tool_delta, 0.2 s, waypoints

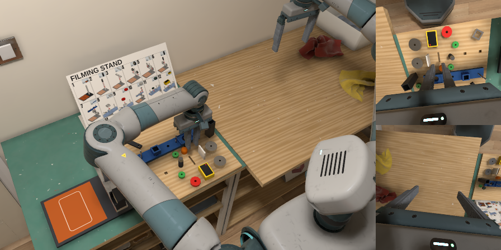R 401 775 1063, 0 100 0, -90 0 -44, 128. L 34 1017 766, 0 100 0, -85 0 -52, 22. Camera 1123, 1 76 64, 100 -2 0

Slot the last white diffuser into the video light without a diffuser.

R500500500500500500500 L512464516501500500500
